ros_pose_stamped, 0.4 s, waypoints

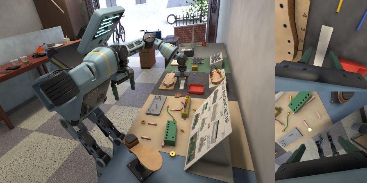R 383 -80 1045, 1 0 -100, -20 -98 0, 110. L 503 562 799, 0 0 -100, 98 18 0, 54. Base. Camera 833 -679 1443, -47 75 -47, 87 47 -12
right_pose: {position: {x: 0.3826, y: -0.0795, z: 1.0447}, orientation: {x: -0.995, y: 0.099, z: -0.003, w: 0.001}}
right_gripper: {position: 0.1100}
left_pose: {position: {x: 0.5032, y: 0.5622, z: 0.7987}, orientation: {x: -0.640, y: -0.769, z: -0.001, w: 0.001}}
left_gripper: {position: 0.0540}
base: {forward: 0.0000, left: 0.0000, turn_left: 0.000}

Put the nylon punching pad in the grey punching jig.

right_pose: {position: {x: 0.3825, y: -0.0796, z: 1.0447}, orientation: {x: -0.995, y: 0.099, z: -0.003, w: 0.001}}
left_pose: {position: {x: 0.5032, y: 0.5622, z: 0.7967}, orientation: {x: -0.640, y: -0.768, z: -0.002, w: -0.001}}
left_gripper: {position: 0.0270}
